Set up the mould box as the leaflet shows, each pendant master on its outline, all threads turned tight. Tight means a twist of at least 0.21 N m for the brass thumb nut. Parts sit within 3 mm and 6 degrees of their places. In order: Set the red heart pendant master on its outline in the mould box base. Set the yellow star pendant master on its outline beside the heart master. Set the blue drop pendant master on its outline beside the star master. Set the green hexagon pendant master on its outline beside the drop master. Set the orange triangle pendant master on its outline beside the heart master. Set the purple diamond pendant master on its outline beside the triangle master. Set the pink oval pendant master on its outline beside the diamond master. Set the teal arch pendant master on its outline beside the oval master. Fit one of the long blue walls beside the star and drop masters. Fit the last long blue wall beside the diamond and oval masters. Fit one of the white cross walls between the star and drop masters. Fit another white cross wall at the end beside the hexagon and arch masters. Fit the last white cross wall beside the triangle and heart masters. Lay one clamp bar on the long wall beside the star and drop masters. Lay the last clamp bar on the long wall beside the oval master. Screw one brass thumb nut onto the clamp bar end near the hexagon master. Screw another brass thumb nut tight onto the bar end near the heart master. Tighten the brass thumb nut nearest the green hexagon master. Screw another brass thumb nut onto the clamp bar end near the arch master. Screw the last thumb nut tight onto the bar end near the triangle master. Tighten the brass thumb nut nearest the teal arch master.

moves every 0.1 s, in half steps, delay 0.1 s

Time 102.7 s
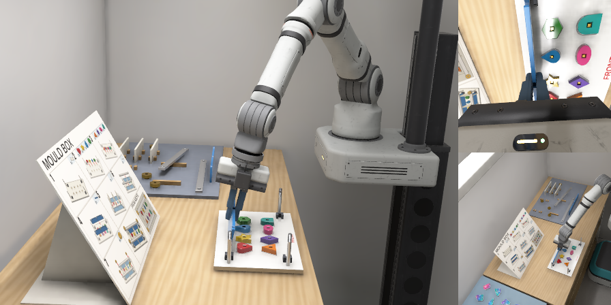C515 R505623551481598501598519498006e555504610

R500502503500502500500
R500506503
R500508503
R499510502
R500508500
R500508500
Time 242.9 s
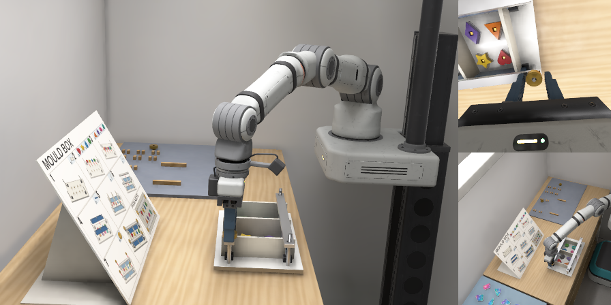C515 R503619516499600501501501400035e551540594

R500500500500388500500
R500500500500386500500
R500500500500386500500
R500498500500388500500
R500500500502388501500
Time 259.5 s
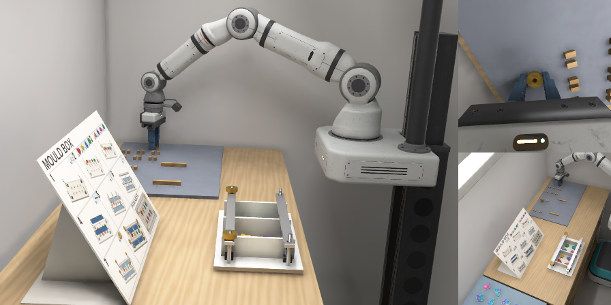C515 R440633732501600500475501403029e513522708

R506434492
R513416480
R526410459500494500500
R540418438498486499500
R551436421498474499500
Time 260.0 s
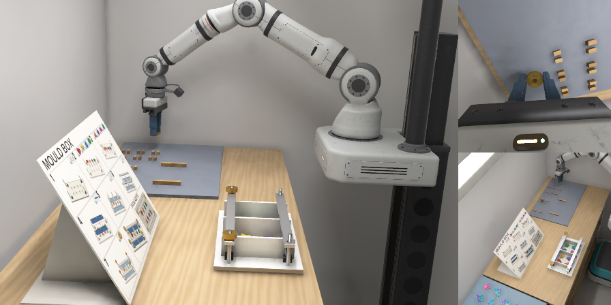C515 R443618729500600501476501403029e519510704

R557454410498462499500
R561474403500444500500
R561484401500428500500
R564492400500414500500
R564498400500404497500
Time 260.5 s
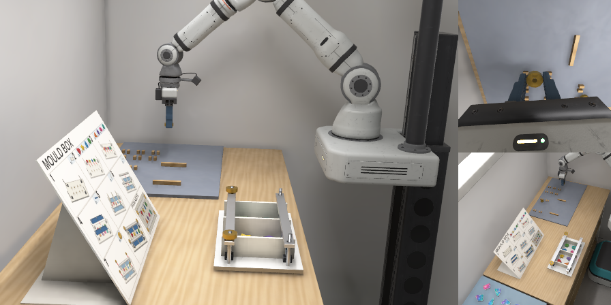C515 R459607704500600500522500403029e532489690

R564500400500400497500
R561500401500400500500
R563498402500400500500
R563498402498400499500
R564498400498400499500
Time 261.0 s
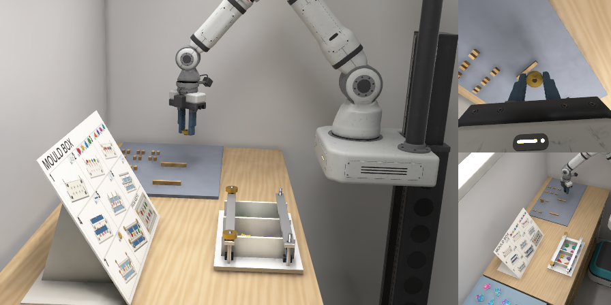C515 R473607682500600501584500446029e539482680

R561500401498400499500
R564500400500400500500
R561500401500400500500
R564498400498400499500
R561498401498400499500
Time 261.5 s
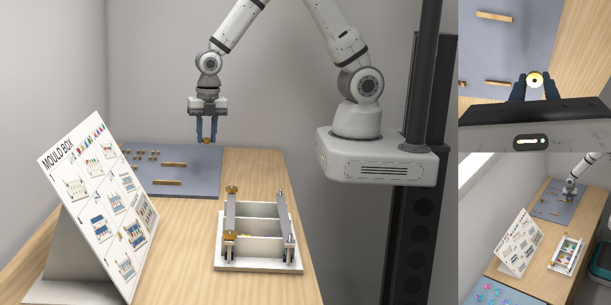C515 R491607655500600501593499537029e550476666

R564498400498400499500
R562500399498400499500
R562500399498402499500
R561500401498402499500
R561500401500400500500
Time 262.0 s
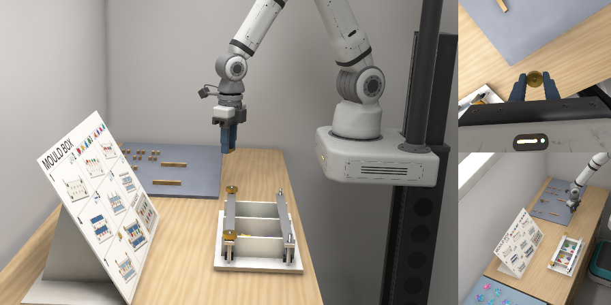C515 R505607633501600501540499592029e556474657

R561498401498400499500
R564500400498406499500
R564500400498414499500
R562500399498428499500
R561502401498442499500
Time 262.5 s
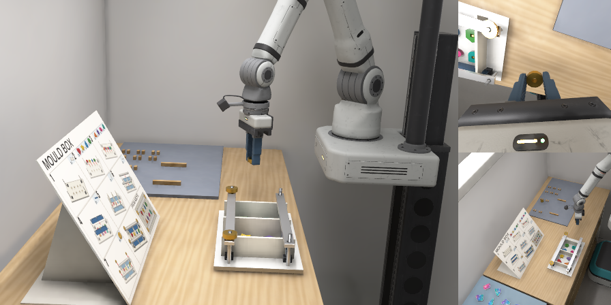C515 R522607606500600501454499589029e565474643

R559510404498460499500
R554520410500476500500
R537528438500488500500
R518530466
R506520489
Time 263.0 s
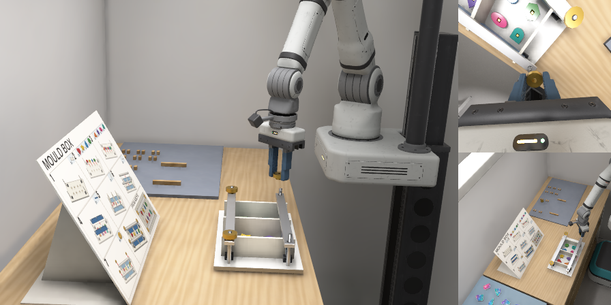C515 R535610587500600502432499573029e568478633

hold
hold
hold
R499500502
hold
hold
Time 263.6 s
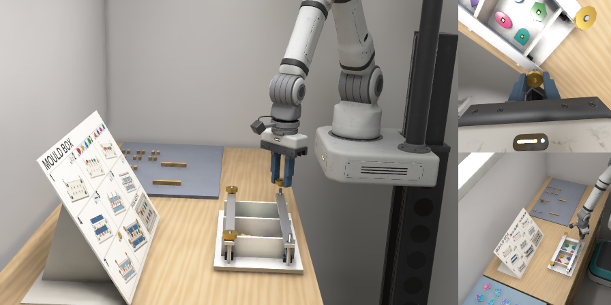C515 R536613585500600501432499573029e568479631

R500504500
R498506499
R498508499
R500506500
R500506500
